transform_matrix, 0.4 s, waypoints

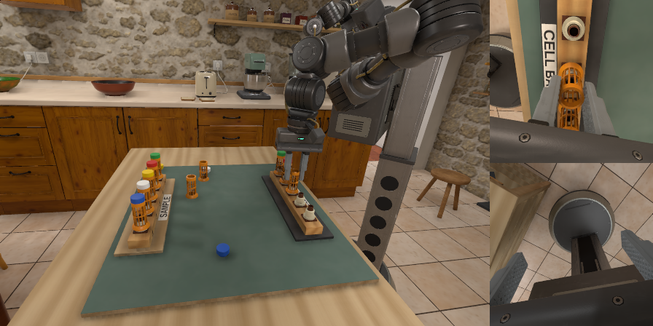R 317 15 1143, 0 0 -100, 0 -100 0, 110. L 81 583 943, 0 0 -100, 82 57 0, 25. Base. Camera -153 1160 1222, 52 -76 -38, -82 -58 5
right matrix: 1.000 -0.001 0.000 0.317 -0.001 -1.000 0.000 0.015 0.000 0.000 -1.000 1.143; gripper: 0.110
left matrix: -0.571 0.821 0.000 0.081 0.821 0.571 0.002 0.583 0.001 0.001 -1.000 0.943; gripper: 0.025
base: 0.000 0.000 0.000

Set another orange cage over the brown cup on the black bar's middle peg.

right matrix: 1.000 -0.001 0.000 0.317 -0.001 -1.000 0.000 0.014 0.000 0.000 -1.000 1.144
left matrix: -0.571 0.821 -0.002 0.081 0.821 0.571 -0.001 0.583 0.000 -0.002 -1.000 0.944; gripper: 0.043
